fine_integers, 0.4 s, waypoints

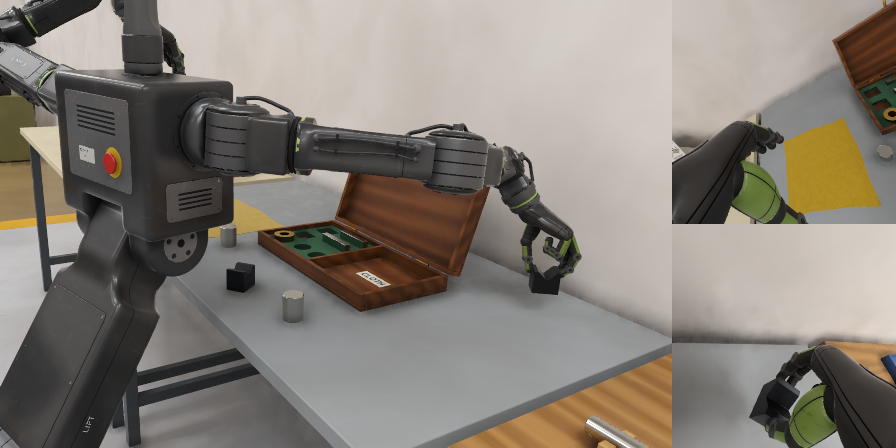R 589 -486 93, -1 -1 -100, 56 -83 0, 43, tips 15 19 124, 24 77 125, 6 78 125, -10 42 56, -22 42 51. L 312 396 405, 0 0 -100, -100 0 0, 96, tips 15 12 123, 21 -106 124, 4 -106 125, -13 -107 122, -28 -104 102. Base. Camera -559 -951 522, 72 63 -29, 67 -74 4
58920,-48647,9336,29990,9180,-116,4347,1451,1893,12409,2421,7719,12543,619,7762,12520,-1048,4238,5615,-2179,4154,5110,31157,39601,40501,22196,-22202,-34,9600,1503,1197,12309,2111,-10565,12424,400,-10619,12530,-1256,-10691,12154,-2815,-10436,10223,0,0,0

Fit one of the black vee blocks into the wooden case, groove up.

49677,-40684,16028,26833,16182,-166,2931,1890,6040,10791,2121,5429,11949,604,5542,11790,-1071,4264,5587,-2136,4152,5103,31045,39623,40505,22201,-22202,-1,9600,1502,1197,12309,2112,-10565,12424,400,-10619,12530,-1257,-10691,12154,-2816,-10436,10223,-5,3,0
